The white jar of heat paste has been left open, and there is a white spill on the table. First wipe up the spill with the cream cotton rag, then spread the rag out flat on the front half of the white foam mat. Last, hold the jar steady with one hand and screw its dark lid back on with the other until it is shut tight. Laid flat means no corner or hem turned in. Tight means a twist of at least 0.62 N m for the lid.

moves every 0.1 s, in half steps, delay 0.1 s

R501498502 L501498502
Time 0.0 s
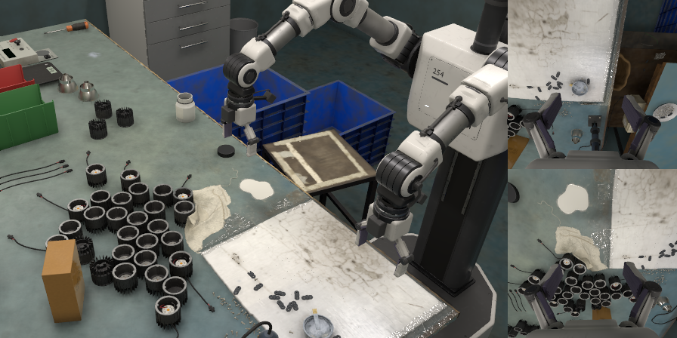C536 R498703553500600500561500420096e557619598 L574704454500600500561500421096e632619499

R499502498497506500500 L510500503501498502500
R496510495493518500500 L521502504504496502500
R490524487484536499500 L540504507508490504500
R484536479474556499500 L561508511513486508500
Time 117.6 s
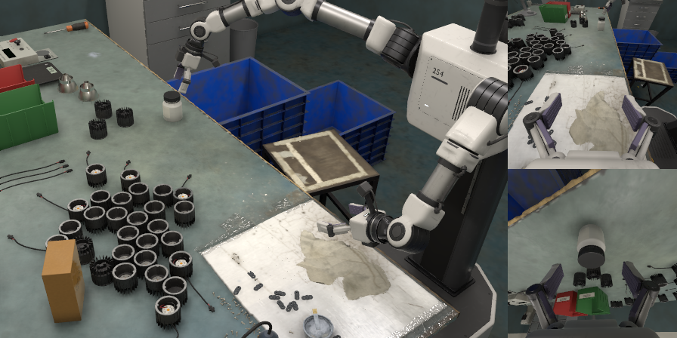C536 R444726683465593490527500404094e537648686 L557717501443542571578500562096e628633493

R512468503502500493500
hold
R506496501
R506496501
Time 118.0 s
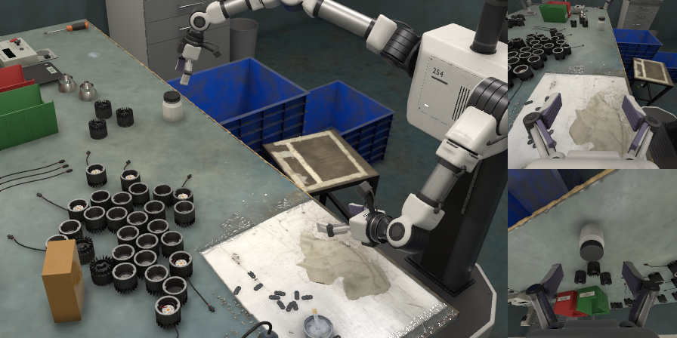C536 R445723684468594491527500404094e537646686 L557717501443542571578500562096e628633493

hold
hold
hold
hold
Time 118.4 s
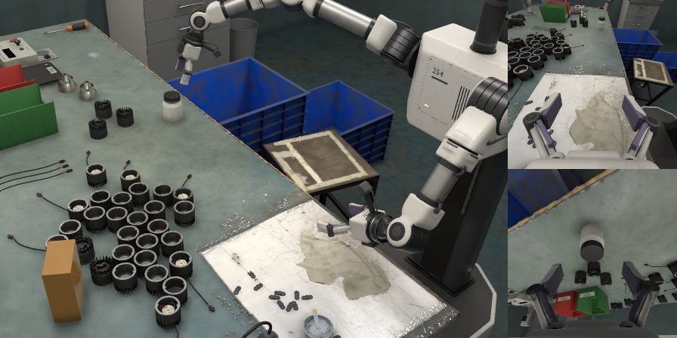C536 R445723684468594491527500404094e537646686 L557717501443542571578500563096e628633493

hold
hold
hold
hold
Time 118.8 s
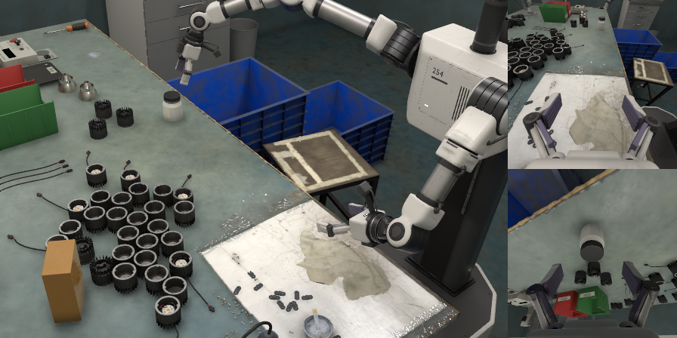C536 R445723684468594491527500404094e537646686 L557717501443542571578500563096e628633493

hold
hold
hold
hold
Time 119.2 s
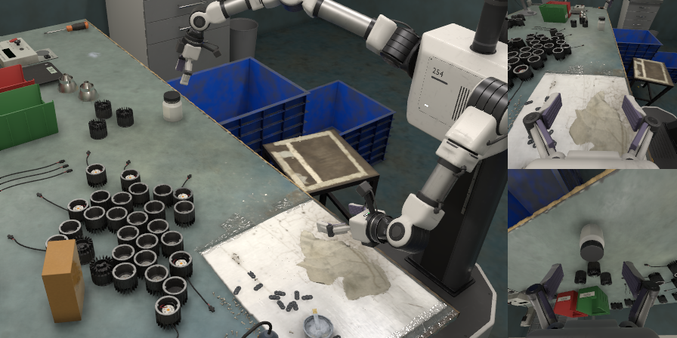C536 R445723684468594491527500404094e537646686 L557717501443542571578500563096e628633493

hold
hold
hold
hold
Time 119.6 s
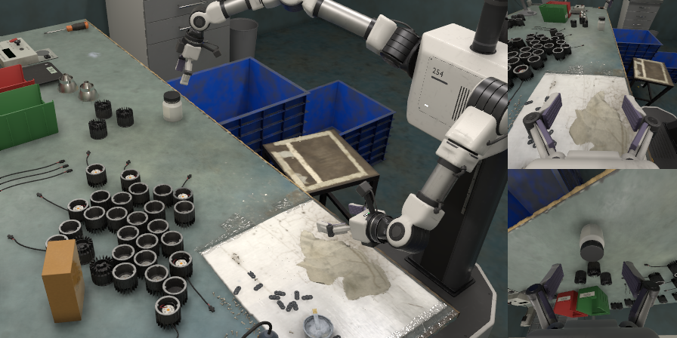C536 R445723684468594491527500404094e537646686 L557717501443542571578500563096e628633493

done
